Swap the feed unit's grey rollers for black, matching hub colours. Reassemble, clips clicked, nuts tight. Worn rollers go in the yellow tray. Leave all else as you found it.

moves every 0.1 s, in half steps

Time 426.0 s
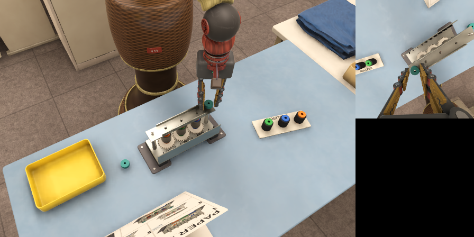C555 R524667382499600500400499501035e496524452

R498496502
hold
hold
R498496502500546500500
R498496502500592500500
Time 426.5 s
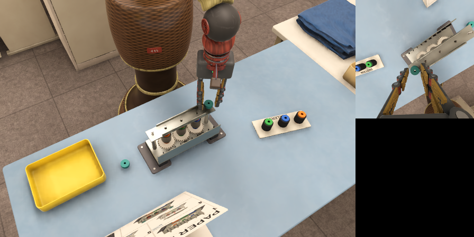C555 R524667382499600500401499513036e496524452

R498498502498614500500
R498498502498616500500
R498496502500616498500
R498496500500616498500
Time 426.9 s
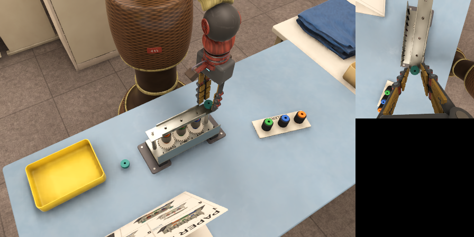C555 R524667382500600500442500582036e496524452

R496496502500616500500
R498498502500616500500
R498496502500616500500
R498496502500616500500
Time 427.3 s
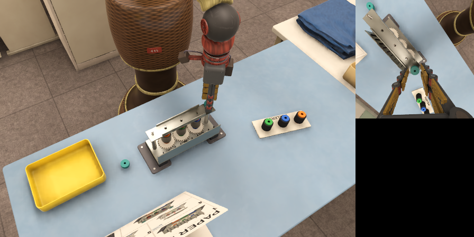C555 R524667381500600500522500598036e495524452

R496496502500616500500
R496498502500616500500
R496496502500616498500
R498496504500616498500
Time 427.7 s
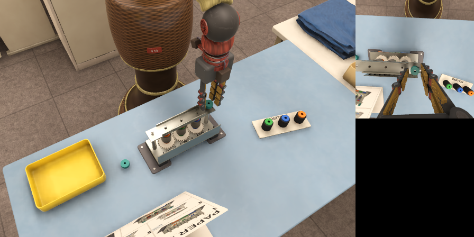C555 R524667381500600500587500549036e495524452

R498496504500616500500
R498498504500616500500
R498498502500616500500
R498496502500616500500
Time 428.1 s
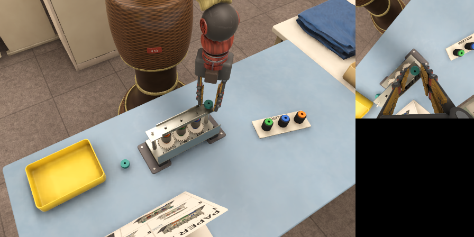C555 R524667382500600500595500468036e495524453

R498496502500614500500
R498496502500614500500
R498496504500616500500
R500496502498616500500
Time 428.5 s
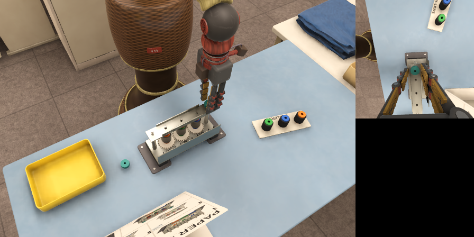C555 R524667382500600500540500408036e495524453

R500496502498616500500
R498498502500616498500
R498498502500616498500
R498498502500608500483
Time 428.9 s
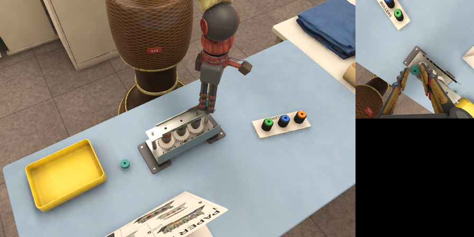C555 R524667382500600500458500409036e495524453

R498496502500574500500
R498496502500536500500
hold
hold
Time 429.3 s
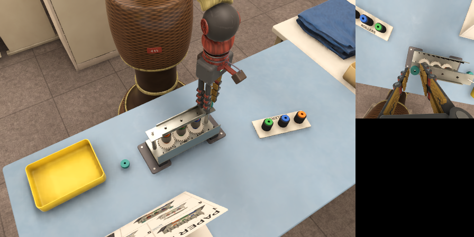C555 R524667382500600500430500429029e495524453

hold
Re504498490
hold
R500496504500500500492
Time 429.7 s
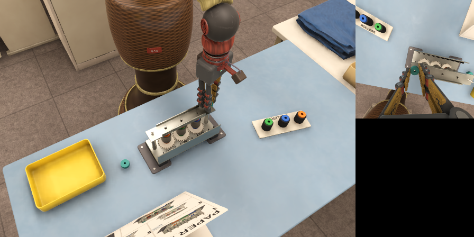C555 R524667382500600500430500429024e496524452

hold
hold
R498496504500456500500
R498496504500414500500
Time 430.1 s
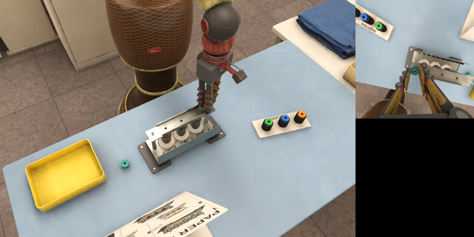C555 R524667382499600500438500422024e496524452

R498496504500394500500
R498494504500392500500
R498494504500390500500
R498494504500390500500
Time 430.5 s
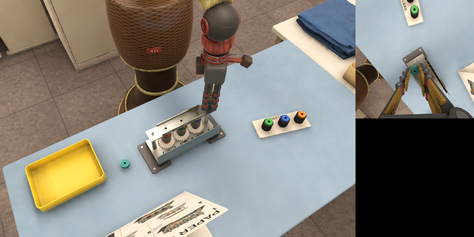C555 R524667381500600500509500400024e496524453

R498494504500392500500
R498494504500392500500
R498494504500390500500
R498494504502390500500
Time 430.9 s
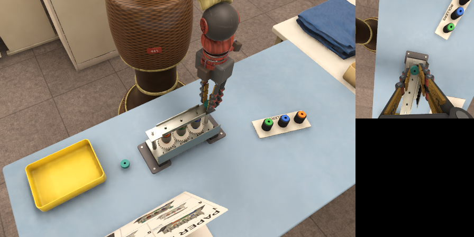C555 R524667381500600499576499435024e495524453

R498492504502392500500
R498492504500392500500
R498492502500390500500
R498492502500390500500
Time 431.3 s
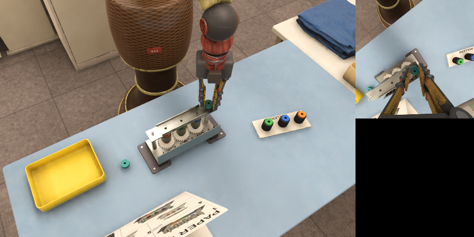C555 R524667381501600500600499507024e495524453

R498492502500392502500
R498492502500392502500
R498492502500392500500
R498492502500392500500
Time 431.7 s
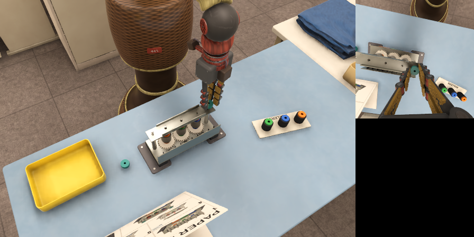C555 R524667381501600500566499575024e495524453

R498490502500392502500
R498492502500392500500
R498496502500392500500
R498498500500400500500
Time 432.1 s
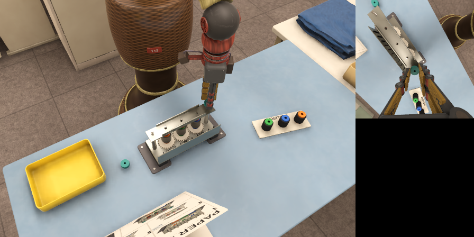C555 R524666382500600501493499600024e495524453

R498498502500436500500
hold
R498496502
R498496502498500500500
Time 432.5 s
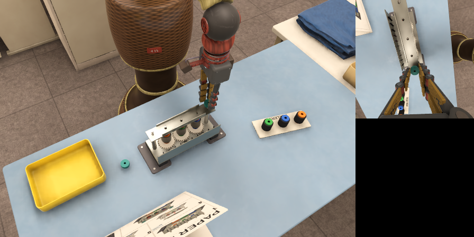C555 R524666382500600501466499594024e495524453

R498496502
hold
R498492502
R498478502
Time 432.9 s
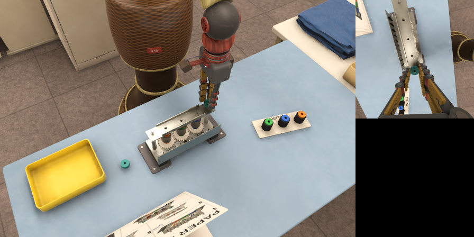C555 R524666382500600500466500594024e495523453

R502462504
R515458513500498500500
R533466526
R556488541502496500500
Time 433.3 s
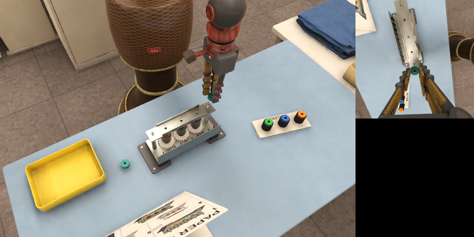C555 R527659384500600500465500594024e496520457

R574512552502494500500
R574542550500494500500
R562564541500494498500
R539586528500494496500
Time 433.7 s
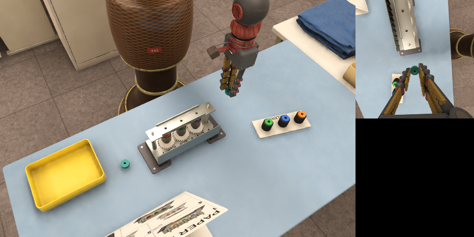C555 R542666393499600500461499592024e504523458

R521596515500494496500
R506598508500496498500
R500590502498496498500
R498572502
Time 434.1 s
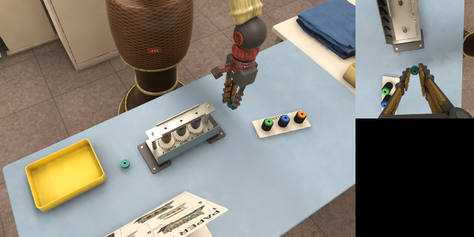C555 R545687395499600501458499591024e511534450

R496554502
R496532502
R496520502500500500515
R498506500
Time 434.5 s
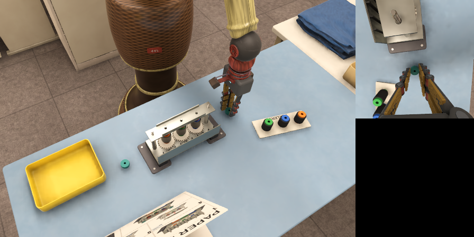C555 R545695395500600500457500590024e513540447

R498502500
hold
hold
R498496502
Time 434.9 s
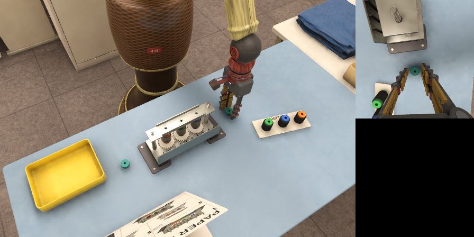C555 R545696395500600501457499590039e513540446

hold
hold
hold
R498478502
R498454502
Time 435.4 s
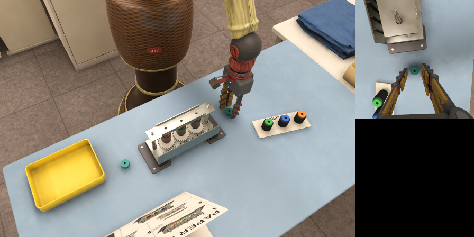C555 R545694395500600500457499590039e513540447

R498424500
R494404500500498500500
R484394495500496500500
R471398487500496500515
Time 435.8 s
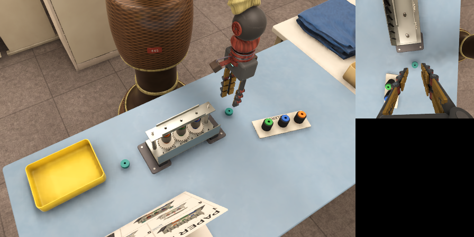C555 R543675394500600500456500590039e507529454

R451412472502496500500
R432430461502494500500
R416454450
R409476447500496502500
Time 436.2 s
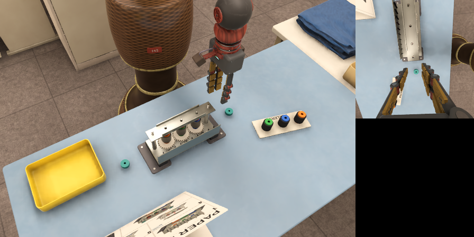C555 R529663385501600500453500588045e498522457

R405490445500496502500
R405496445
R409496447500498502500
R416500454500496502500
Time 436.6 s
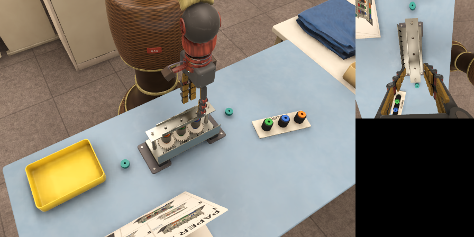C555 R510662374500600501451499587054e489523451

R436516467
R457532478498498502500
R478538491
R492530498498500500478
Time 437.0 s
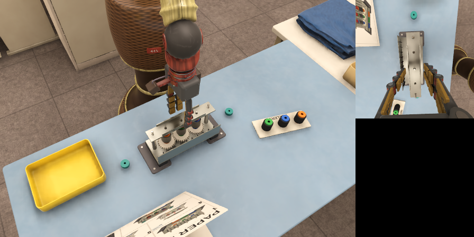C555 R503669369500600501450499586054e486527445

R498518502498500500500
R498506502
hold
hold
